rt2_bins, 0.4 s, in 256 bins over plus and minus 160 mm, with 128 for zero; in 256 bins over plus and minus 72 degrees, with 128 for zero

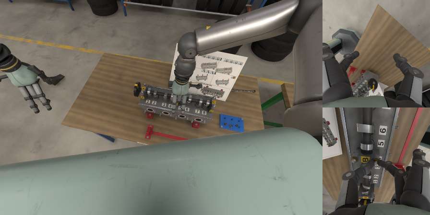R 445 -139 201, 0 0 -100, -99 17 0, 6, tips 0 -14 144, 23 88 140, 0 10 146, -23 83 143. L 490 453 315, 0 1 -100, 99 16 0, 83, tips 0 52 145, 23 -102 130, 0 -49 146, -23 -102 129. Base. Camera 117 -6 777, 44 -6 -90, -13 -99 0

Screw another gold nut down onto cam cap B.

0 128 128 128 128 128 49 255 128 124 130 128 126 129 128 134 131 128 130 127 128 128 128 128 128 128 85 128 128 128 128 128 128 128 128 128 128 128 128 128 128 128
